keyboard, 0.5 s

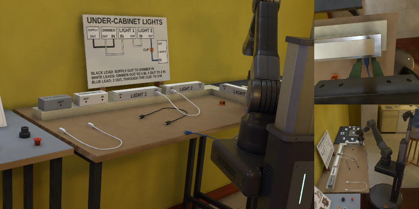R 516 423 1909, 0 100 0, 68 0 -74, 23. Base. Camera 487, 2 25 97, 100 -8 0

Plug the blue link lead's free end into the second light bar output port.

> a1 r9 s1 z5
